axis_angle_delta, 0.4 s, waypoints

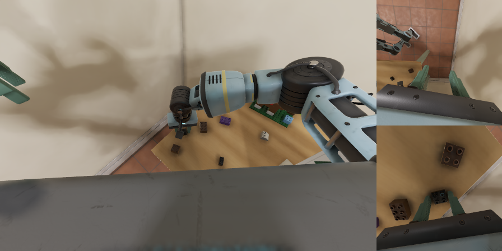R 460 6 13, 0 1 -100, -9 100 1, 41. L 399 334 353, 1 0 -100, 82 57 1, 51. Base. Head -3 60. Camera 182 -3 549, 50 -3 -87, -5 -100 0

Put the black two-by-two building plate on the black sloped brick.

right position: 0.1 -0.2 0.8; gripper: 0.1
base: 0.0 0.0 0.0
